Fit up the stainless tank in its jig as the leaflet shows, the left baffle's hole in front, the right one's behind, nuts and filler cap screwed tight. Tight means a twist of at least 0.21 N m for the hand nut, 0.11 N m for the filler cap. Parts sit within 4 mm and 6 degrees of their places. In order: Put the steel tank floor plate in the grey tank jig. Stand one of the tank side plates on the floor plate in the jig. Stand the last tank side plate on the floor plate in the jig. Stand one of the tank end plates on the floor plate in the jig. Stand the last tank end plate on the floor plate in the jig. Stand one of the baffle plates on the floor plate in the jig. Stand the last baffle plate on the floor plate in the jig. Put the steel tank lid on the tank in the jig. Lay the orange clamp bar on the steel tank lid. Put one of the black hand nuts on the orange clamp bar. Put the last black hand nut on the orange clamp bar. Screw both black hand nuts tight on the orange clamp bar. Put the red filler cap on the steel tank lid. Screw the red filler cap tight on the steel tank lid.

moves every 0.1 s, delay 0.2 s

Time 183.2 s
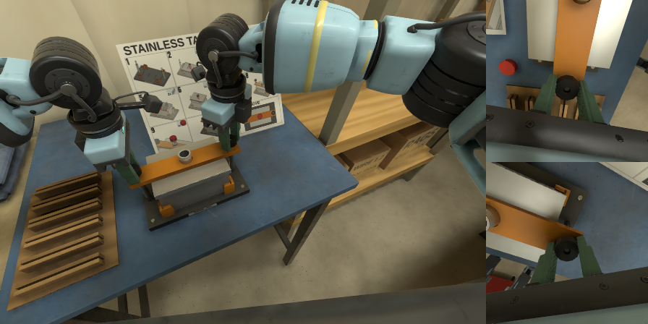C549 R494588340499600500559501581030e564529309 L444588317499600500522501402030e380537275 E495550

R500500501500555500500 L499500500500555500500
R500500501500555500500 L499500500500555500500
R500500501500555500500 L499500500500555500500
R500500501500555500500 L499500500500555500500e499499499
R500500501500555500500 L499500500500555500500
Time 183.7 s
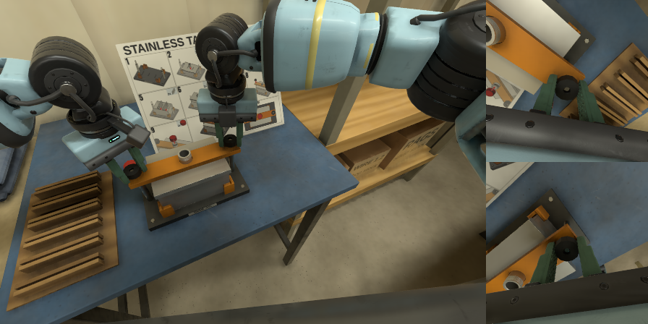C549 R494588340499600500600501491030e564526308 L444588317499600500428499431030e380538275 E495550

R500500501500555500500e497491498 L499500500500555500500
R500500501500555500500 L499500500500555500500
R501500501500555500500 L500500501500555500500
R501500501500555500500 L500500501500555500500
R501500501500550500500 L500500500500550500500
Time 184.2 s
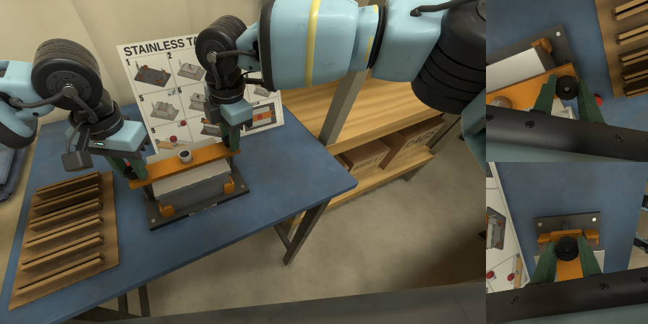C549 R493588340500600500544500410030e563523308 L444589317499600500404499527030e380539275 E495550

R501500501500530500500 L500500500500530500500
R501500501500511500500 L500500500500511500500e500497500
hold
hold
R501500501500499500515 L500500500500499500514
